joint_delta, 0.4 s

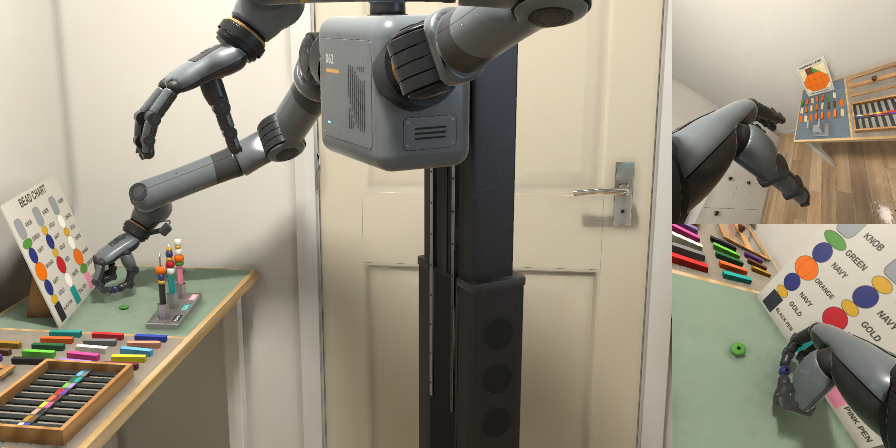R joints -1 52 -3 62 89 -38 -49, 465 -596 18, 6 2 -100, 99 14 6, 4, tips 18 31 107, 25 58 108, 6 44 65, -13 42 58. L joints 78 118 -65 128 -87 56 -143, 465 274 470, 6 -1 -100, -100 0 -6, 96, tips 17 13 122, 29 -106 123, 6 -107 125, -18 -107 121. Torso joints 804. Base. Camera 723 1416 639, -36 -90 -23, -93 38 -2

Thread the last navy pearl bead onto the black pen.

R370583533727476493629496t500502499i500498499m500500500r500499501 L500500500500499499500500 B500500500
